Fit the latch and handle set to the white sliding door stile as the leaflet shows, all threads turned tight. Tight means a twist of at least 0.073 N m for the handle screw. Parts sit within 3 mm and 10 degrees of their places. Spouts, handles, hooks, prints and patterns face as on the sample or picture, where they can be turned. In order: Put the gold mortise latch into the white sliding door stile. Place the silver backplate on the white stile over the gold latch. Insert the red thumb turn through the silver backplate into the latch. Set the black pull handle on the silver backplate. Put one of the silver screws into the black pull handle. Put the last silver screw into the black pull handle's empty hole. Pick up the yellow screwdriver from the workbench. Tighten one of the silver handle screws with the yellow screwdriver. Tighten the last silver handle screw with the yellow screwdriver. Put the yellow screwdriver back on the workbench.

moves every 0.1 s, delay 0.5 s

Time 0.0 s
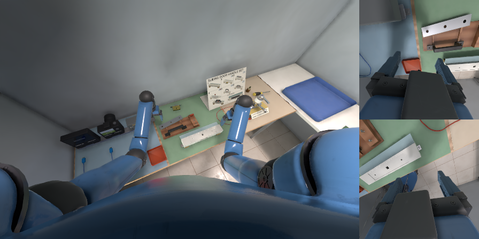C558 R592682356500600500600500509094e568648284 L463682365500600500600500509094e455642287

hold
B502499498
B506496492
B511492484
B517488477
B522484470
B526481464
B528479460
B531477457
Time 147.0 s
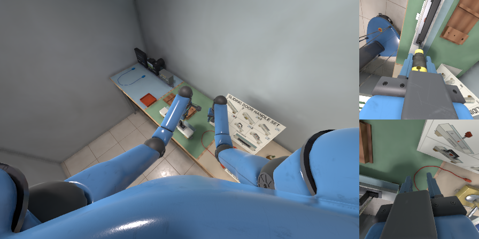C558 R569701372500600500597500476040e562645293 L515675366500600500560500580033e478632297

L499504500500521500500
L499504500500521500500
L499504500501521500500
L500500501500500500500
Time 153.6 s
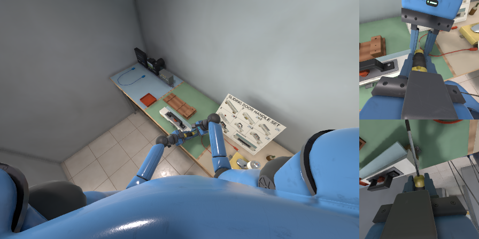C558 R530703345453588499537518409027e558652266 L525698343577550541537518409033e451653246

hold
hold
R500499500
L500499500
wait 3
L493495497
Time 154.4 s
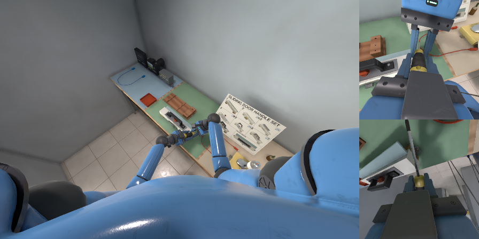C558 R530703345453588499537518409026e558652266 L525699343577550541537518409046e451653246

L485490492
L475484485
L466479482
L467482485499501503500
R500498500 L472490491497501508500
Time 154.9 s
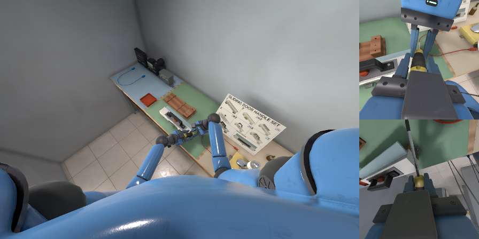C558 R530703345453588499537518409026e558652266 L525698342577550541537518409047e451653246

R501492500 L470503500493503520500
R504485500499501500500 L464514509487505533500
R513482499498503499500 L457521516483507543500
R525482498498505498500 L453522518480507546500
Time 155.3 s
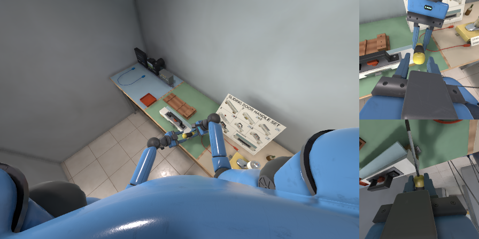C558 R530703346453588499537518409026e558652267 L512690336576551540536518409047e449652235

R541489495496508496500 L458517515481506541500
R555497493494510495500 L468511512485506533500
R561504492494512495500 L481506507490504521500
R563509492495512494500 L492502503495502510500
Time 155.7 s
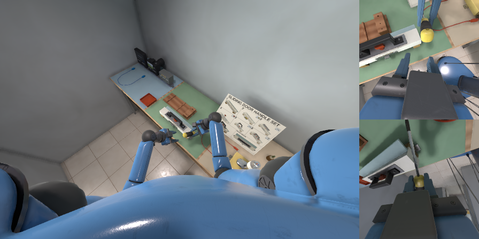C558 R531699345453588499536517408026e558652267 L499693337554579528525517405047e450653240

R563511491495512494500 L497500500
R564511491495513494500
R564511491495513493500
R563512491495513493500
